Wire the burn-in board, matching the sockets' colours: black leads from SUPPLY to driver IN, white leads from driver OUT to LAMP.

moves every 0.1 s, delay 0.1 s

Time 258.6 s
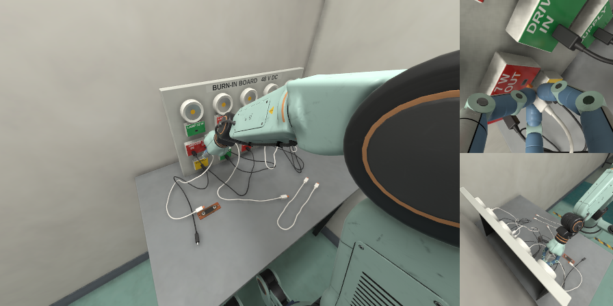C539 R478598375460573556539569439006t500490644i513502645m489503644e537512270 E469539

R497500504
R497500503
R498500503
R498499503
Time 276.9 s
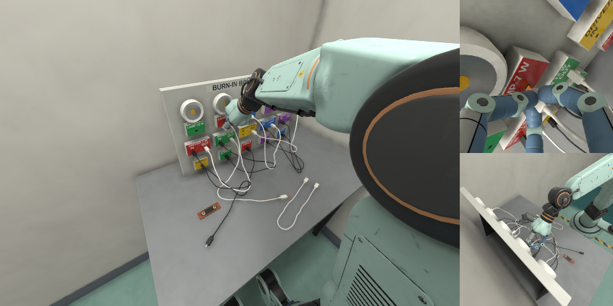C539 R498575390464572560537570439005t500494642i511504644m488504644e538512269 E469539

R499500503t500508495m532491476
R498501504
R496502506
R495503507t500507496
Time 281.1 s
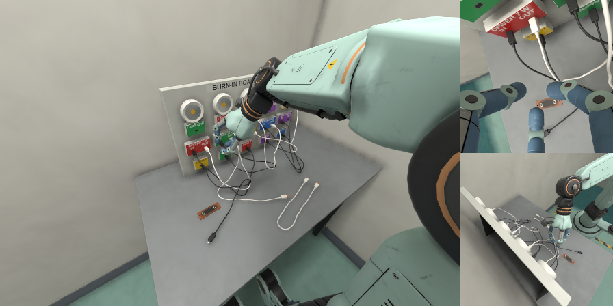C539 R494578354450585517581553473026t500479647i519510646m482510646e540510258 E469539

R498525475499477499500
R498524475500478500500
R499523474500477501500
R501523473499477502500
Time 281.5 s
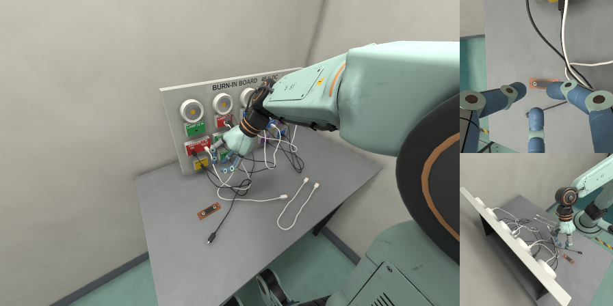C539 R493589342448586499586552501026t500479647i519510646m482510646e540510260 E469539

R501523474499477504500
R501524474498477505500
R501524475497478506500
R500525476496477506500
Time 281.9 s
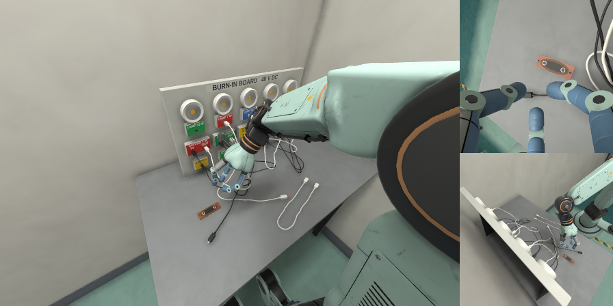C539 R493599330447582480577557529026t500479647i519510646m482510646e539511264 E469539

R500528478495477507500
R499530480494477508500
R498531483493478508500
R498531486492480508500
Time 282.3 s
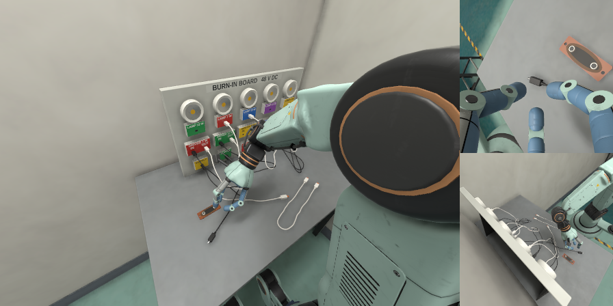C539 R493610319449574456556567548026t500479647i519510646m482510646e537513276 E469539

R498527491493485506500
R498522494496490503500
R498515496498495501500
R499509498
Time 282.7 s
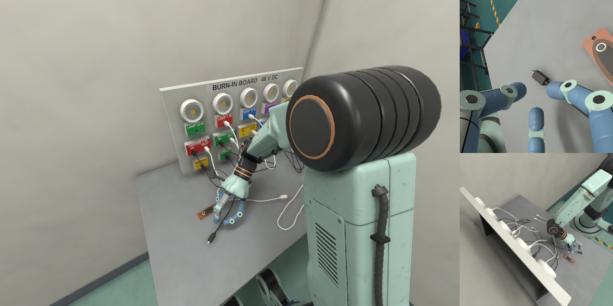C539 R493622314455565438538576552026t500479647i519510646m482510646e533520291 E469539

hold
hold
R500500500
hold
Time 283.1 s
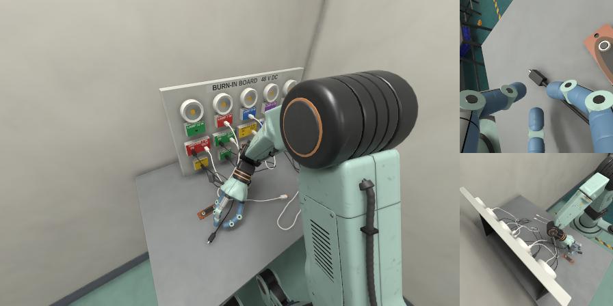C539 R492624313456564437537577552026t500479647i519510646m482510646e532521293 E469539

hold
R498501498
R496502495
R492503490500499500500
R489505485500498500500
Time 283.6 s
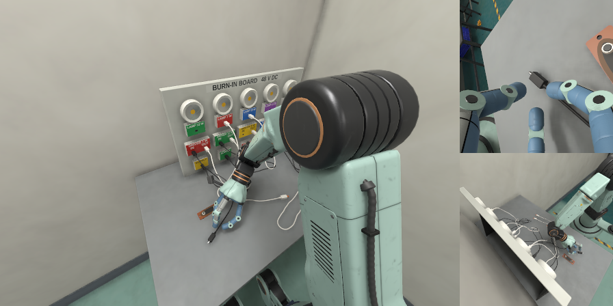C539 R491625312456564437537577553026t500479647i519510646m482510646e532521293 E469539

R488508484
R489509486500499500500
R493508491500499501500
R497507496
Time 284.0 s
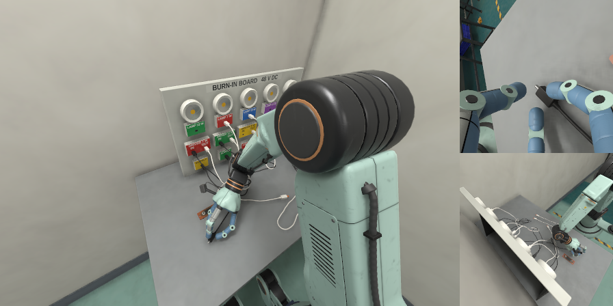C539 R487628306458564436536577553026t500479647i519510646m482510646e530521292 E469539

R499507499501499500500
R500507500t500501500
R500506500500500500500t500504498i495497498m505497498
R500505500t500504500i496498500m503498500
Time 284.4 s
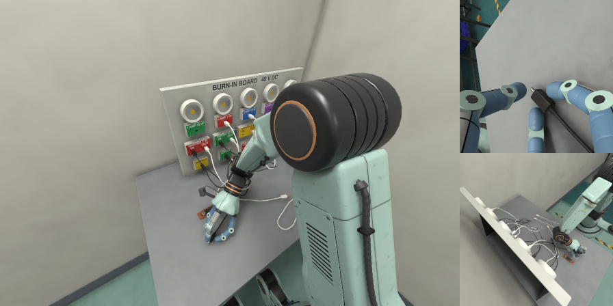C539 R486631305458565436535576554025t500479647i518510646m482510646e529522293 E469539

R500505500t500503499i497499499m503499499
R500504500t500506498i493497497m507498497
R499504500t500510496i488496495m512496495
R499504500t500509496i488496495m512496495
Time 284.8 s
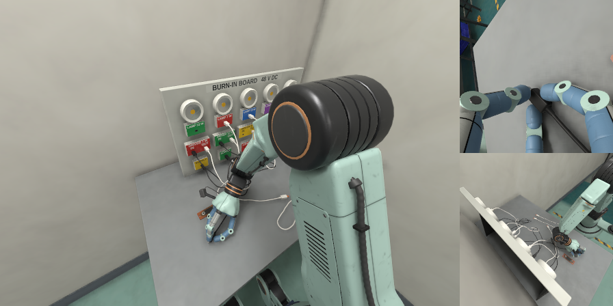C539 R486632305458564436535577554012t500486644i514505644m487504644e529523294 E469539

Ri489497495
Ri489498495m511499495
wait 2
R499501499
R499498499i488499496m512500496
